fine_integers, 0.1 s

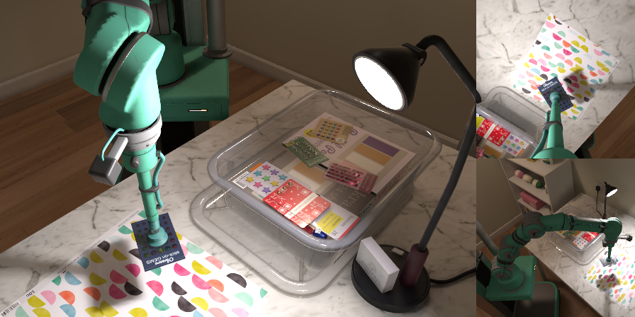R 686 82 104, -1 0 -100, 0 -100 0, 0. Camera 1121 202 636, -76 1 -65, 2 100 -1
68587,8154,10376,-31380,11,159,0

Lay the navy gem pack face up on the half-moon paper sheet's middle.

71286,5315,6853,-31427,11,-1,0
